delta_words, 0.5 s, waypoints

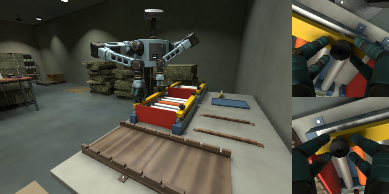R -47 256 818, 1 100 1, 70 -1 71, 31, tips 19 -24 131, 19 24 131, -19 23 131, -19 -23 131. L 114 258 1090, 0 100 0, 10 0 100, 38, tips 18 28 132, 19 -26 131, -19 -27 131, -19 25 131. Base. Camera 379, -1 28 96, 100 3 0

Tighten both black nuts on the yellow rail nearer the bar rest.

R right 1 up 4 open 1t500501500i500500500m500501500r500500500 L up 3 near 2 close 7t501495500i500503500m500503500r500499501 B499500500
